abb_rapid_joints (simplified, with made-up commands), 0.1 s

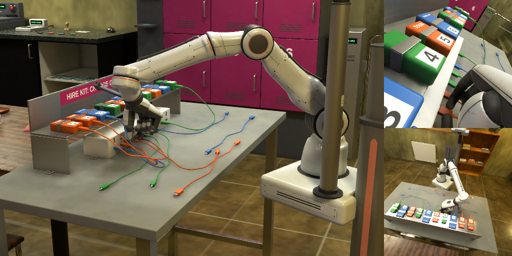R joints -53 37 73 -67 103 101, 551 418 846, 14 6 -99, 36 -93 -1, 2, tips 24 50 155, 26 82 157, 9 64 89, -14 61 80, -31 59 72. Torso joints 360. Base. Camera -864 1466 1401, 70 -66 -28, -68 -73 0
MoveAbsJ [-53.2,37.5,72.6,-67.1,103.4,100.7], v10, fine, tool0;
g_MoveTo 1.7;
Set_thumb [24.1,50.1,154.7];
Set_index [25.5,82.2,156.7];
Set_middle [9.2,64.0,89.2];
Set_ring [-14.0,61.2,79.6];
Set_little [-30.9,59.1,72.4];
Set_torso [359.9];
Set_base [0.0,0.0,0.0];

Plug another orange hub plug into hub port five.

MoveAbsJ [-53.5,37.0,73.9,-67.1,101.2,103.7], v60, fine, tool0;
g_MoveTo 0.0;
Set_thumb [28.1,75.1,140.6];
Set_index [30.7,58.3,142.0];
Set_middle [9.3,64.0,89.1];
Set_ring [-14.5,60.9,79.6];
Set_little [-30.2,58.8,72.9];
Set_base [0.1,0.1,0.0];
